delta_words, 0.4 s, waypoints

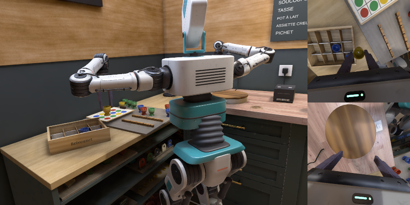R 449 244 1442, 0 100 0, -92 0 -39, 128. L -285 289 1111, 0 100 0, 84 -1 54, 46. Base. Camera 457, -1 25 97, 100 5 0

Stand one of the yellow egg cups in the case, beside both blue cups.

R tipaway 0 L left 88 down 28 near 122 cw 4 close 10 B500500500
